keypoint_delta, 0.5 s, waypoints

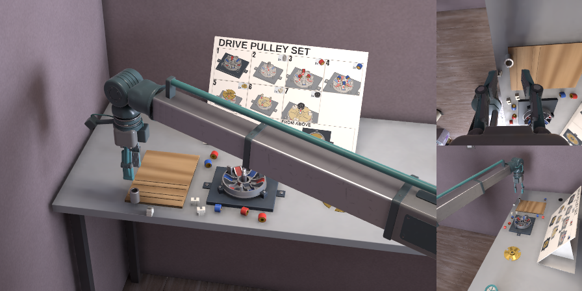R -215 1073 1416, 0 100 0, 20 0 98, 42. Base. Camera 1185, 0 58 82, 100 0 0

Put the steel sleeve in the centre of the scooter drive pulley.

R501559499 B500500500
